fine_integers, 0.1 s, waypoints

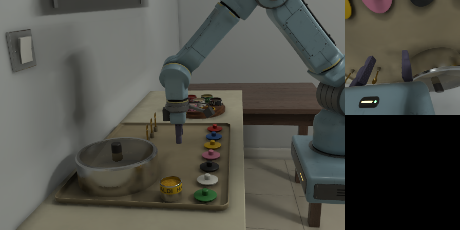R 539 155 76, 0 1 -100, -11 99 1, 63. Base. Camera 369 1107 457, 18 -94 -30, -98 -18 -5
53878,15474,7635,-1703,31329,123,6313,0,0,0

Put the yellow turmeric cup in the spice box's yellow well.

53384,23356,7461,-1710,31282,97,6313,0,-57,0
